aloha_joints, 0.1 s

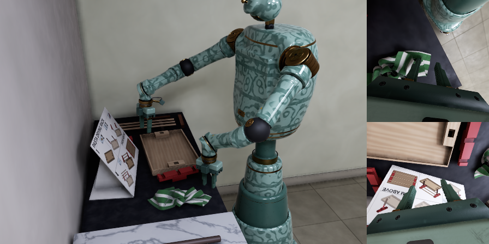R joints 54 39 -62 74 89 -95 44, 524 -297 225, 9 2 -100, -23 97 0, 64. L joints 53 20 -103 82 74 -75 131, 346 85 74, 0 1 -100, -56 83 0, 36. Torso joints 521. Base. Camera 924 1335 1002, -32 -85 -41, -93 36 -3
[0.918, 0.343, -1.790, 1.436, 1.292, -1.307, 2.283, 0.33, 0.935, 0.677, -1.077, 1.287, 1.549, -1.650, 0.775, 0.58, 0.521, 0.000, 0.000, 0.000]

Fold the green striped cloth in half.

[0.851, 0.289, -1.780, 1.286, 1.236, -1.216, 2.238, 0.33, 0.935, 0.676, -1.077, 1.286, 1.549, -1.650, 0.775, 0.58, 0.521, 0.000, 0.000, 0.000]
